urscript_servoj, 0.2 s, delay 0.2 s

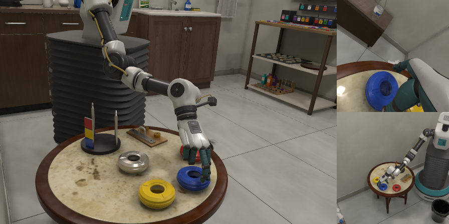R joints 48 24 55 -4 -59 37, 625 -527 564, -4 -5 -100, 71 -71 1, 96, tips 15 -12 123, 24 105 125, 6 106 126, -10 40 66, -22 40 59. Torso joints 138. Base. Camera 770 -1249 1030, -29 88 -38, 94 34 6
servoj([0.8327, 0.4199, 0.9551, -0.0771, -1.0366, 0.6497])
rq_move(0)
set_thumb([0.015, -0.012, 0.123])
set_index([0.024, 0.105, 0.125])
set_middle([0.006, 0.106, 0.126])
set_ring([-0.010, 0.040, 0.066])
set_little([-0.022, 0.040, 0.059])
set_torso([0.138])
set_base([0.000, 0.000, 0.0000])

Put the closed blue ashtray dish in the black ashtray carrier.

servoj([0.8548, 0.4708, 0.9805, 0.1919, -1.0412, 0.0603])
set_thumb([0.016, -0.012, 0.123])
set_index([0.024, 0.106, 0.124])
set_middle([0.006, 0.107, 0.125])
set_ring([-0.010, 0.040, 0.065])
set_little([-0.021, 0.040, 0.059])
